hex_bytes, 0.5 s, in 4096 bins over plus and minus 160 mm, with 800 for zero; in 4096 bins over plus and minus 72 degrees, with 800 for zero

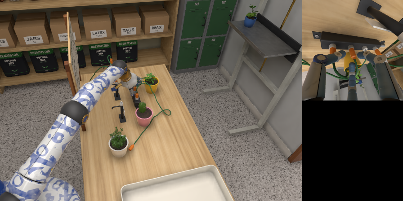R -54 862 949, 24 86 45, -9 -44 89, 31, tips 0 -28 146, 18 11 146, -18 9 145. Base. Camera 953, 3 71 70, 100 -5 0

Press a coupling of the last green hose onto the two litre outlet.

7FD8047BD800800800C70800800800800800800800800800800800800
